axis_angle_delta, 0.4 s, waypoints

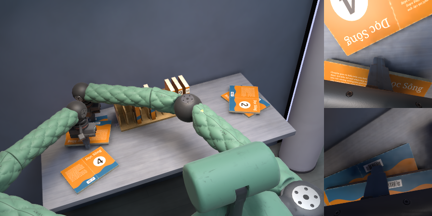R 939 300 25, 17 -5 -98, -30 -95 0, 0. L 769 352 23, -4 1 -100, 30 96 0, 0. Base. Camera -277 253 1067, 73 -19 -66, -32 -95 -8

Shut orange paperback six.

right position: -0.6 0.1 0.2; rotation: 0.50 0.85 -0.17 0.1
left position: 0.8 -0.2 0.3; rotation: 0.09 0.99 -0.05 0.7
base: 0.0 0.0 0.0
